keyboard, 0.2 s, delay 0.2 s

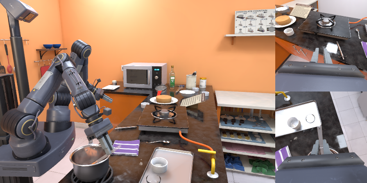R -117 419 727, 44 87 -23, -46 0 -89, 12. L -201 407 1399, 84 54 7, 3 7 -100, 16. Base. Camera 1430, 0 24 97, 100 1 0

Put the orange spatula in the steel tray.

R> d8 r22 s4 x12
